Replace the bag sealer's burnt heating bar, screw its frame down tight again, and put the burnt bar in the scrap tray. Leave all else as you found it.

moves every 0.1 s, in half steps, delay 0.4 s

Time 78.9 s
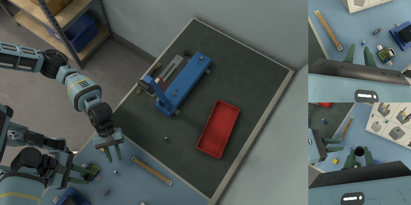C568 R432724268568572485498481402026e404649207 L450749286517570431403500476028e387710380

L554506488506466502500
L555506491506462502500
L555506491506462502500
L555506491506462502500
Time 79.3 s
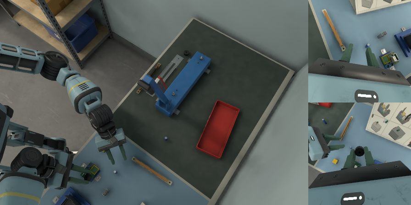C568 R432724268568572485498481402026e404649207 L456750285525572435407500464040e388710377

L553506490505462504500
L553506490505464504500
L552506491506464505500
L548506493503466505500
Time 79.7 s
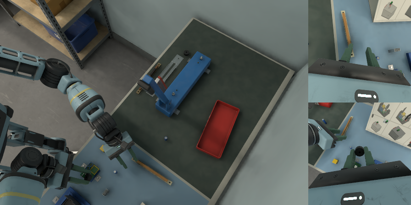C568 R432724268568572485498481402026e404649207 L468751283539575447420500440040e391709368

L534502494503474503500e518472460
L521502497502484501500e516476477
L510500501502492501500
hold
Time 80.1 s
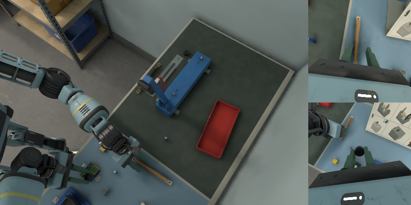C568 R432724268568572485498481402026e404649207 L479753281549579462439500421040e395705355

L500500500
hold
L501502498500500500496
L500512497500502500500e503496500
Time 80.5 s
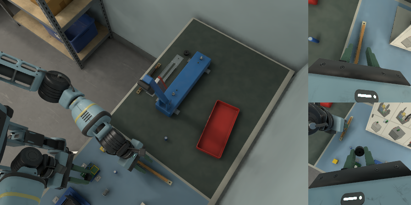C568 R432724268568572485498481402026e404649207 L483753280551580469448500414040e398701348

L500524497500504500500e506494499
L504538498e500494487
L507544495500504500500e497494469
L506538492e497490466
L507526495e499490470
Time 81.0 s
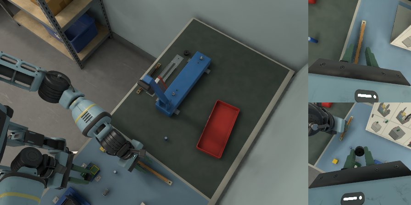C568 R432724268568572485498481402026e404649207 L483755280551580468447500415036e398700348

L504512498e498494483
hold
L500500500
hold
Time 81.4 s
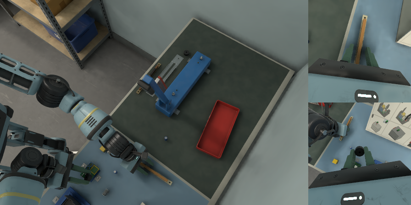C568 R432724268568572485498481402026e404649207 L484764279550580467445500416036e398698343

L500500500500500500464
L500500500
hold
hold
L500498500
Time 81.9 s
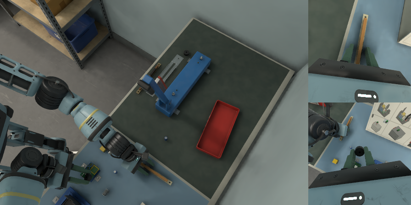C568 R432724268568572485498481402026e404649207 L485765278550580467445500416036e398698341

L500486500
L499470502
L494458508500508500500
L486456517500516500500
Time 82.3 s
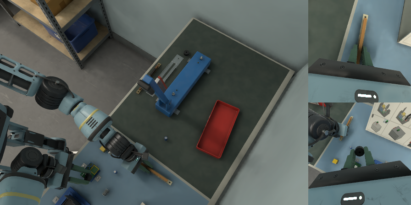C568 R432724268568572485498481402026e404649207 L485764278550580467445500416015e398698341

L478468526500526500500
L470482532500534500500
L468490536500538500500
L468492536500538500500
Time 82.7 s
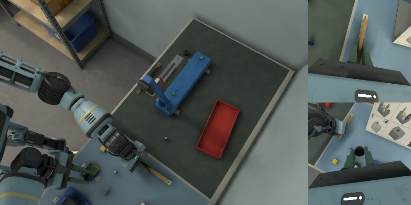C568 R432724268568572485498481402026e404649207 L484758279549580465442500418015e399698346

L468492538499538502500
L468490538499538502500
L468490538500538500500
L466490537500538500500
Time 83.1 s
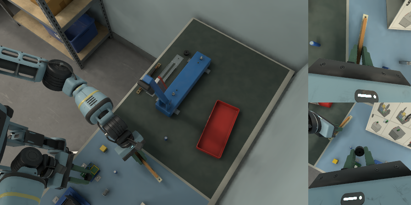C568 R432724268568572485498481402026e404649207 L478753287539580454424501435015e399701361

L466490537500538500500
L468490538500538500500
L468490538499538502500
L467490540499536502500
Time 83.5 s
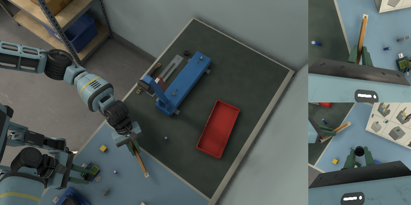C568 R432724268568572485498481402026e404649207 L469751296523580444407500463015e397700375

L468492538500536500500
L470492535500534500500
L478492529500526500500
L486496517500516500500
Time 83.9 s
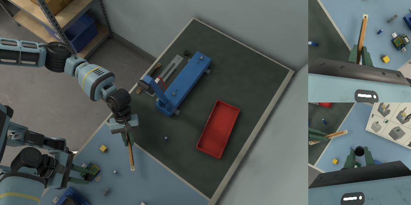C568 R432724268568572485498481402026e404649207 L462749305506579440400500490015e396699382

L494498508500508500500
hold
hold
hold
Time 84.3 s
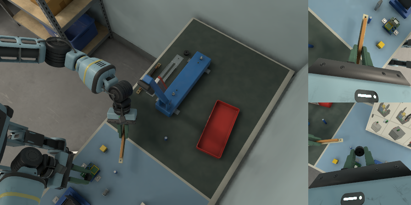C568 R432724268568572485498481402026e404649207 L457748310495579439400500509015e396698386

hold
B500502499
B501504498
B501507497
B501509497
B501510496
